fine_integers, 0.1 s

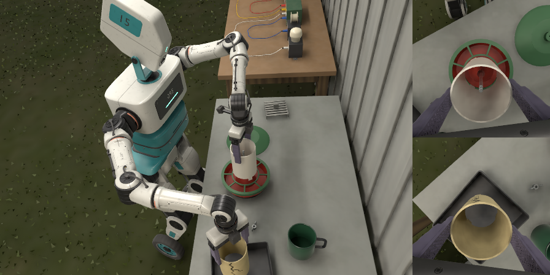R 568 -426 957, 0 0 -100, 49 87 0, 104. L 455 -20 983, 0 0 -100, 0 100 0, 104. Base. Camera 854 -876 2049, -39 59 -71, 90 42 -14
56849,-42566,95692,7931,30391,27,10354,45537,-2037,98296,15,-31411,-41,10361,0,0,0

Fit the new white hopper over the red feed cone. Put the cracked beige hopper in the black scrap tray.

56944,-42535,92692,7940,30386,32,9900,45535,-2037,96596,9,-31421,-41,9900,0,0,-1
